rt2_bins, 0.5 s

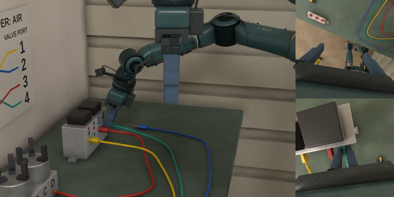R 642 -336 59, 34 -6 -94, -17 -99 0, 15. L 439 297 382, 0 0 -100, 0 -100 0, 110. Base. Camera 423 1000 596, 7 -94 -32, -100 -7 -1

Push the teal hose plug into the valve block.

0 128 128 128 128 128 128 189 128 128 128 128 128 128 0 128 128 128
